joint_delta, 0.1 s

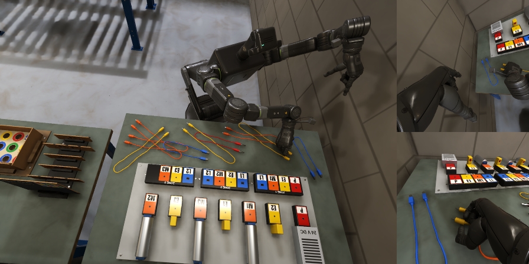R joints 126 6 -102 83 62 -92 147, 674 7 828, 44 24 -87, 49 -87 0, 11, tips 17 28 107, 17 66 108, 6 43 74, -10 40 66, -21 39 60. L joints 156 32 -83 73 95 -104 43, 545 181 1152, 0 0 -100, -100 0 0, 72, tips 15 12 123, 15 -106 124, 6 -44 74, -10 -40 66, -21 -39 60. Torso joints 87. Base. Camera 773 -671 1742, -39 27 -88, 45 89 8

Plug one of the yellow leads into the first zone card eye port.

R492500497503492503505501t500499499i500500500m500500500r500500500l500500500 L501500500500500500500499t500500500i500500500m500500500r500500500l500500500 B500500500
